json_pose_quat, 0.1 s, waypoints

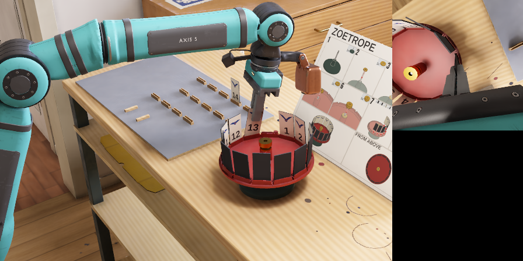R 773 -121 130, -20 3 -98, 12 99 0, 1. Camera 178 -1332 888, 30 81 -51, 92 -39 -8
{"arm": {"position": [0.773, -0.121, 0.130], "rotation": [0.101, -0.059, -0.993, -0.007], "gripper": 0.001}}

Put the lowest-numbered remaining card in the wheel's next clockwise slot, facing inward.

{"arm": {"position": [0.764, -0.120, 0.127], "rotation": [0.016, -0.068, -0.998, -0.001], "gripper": 0.000}}
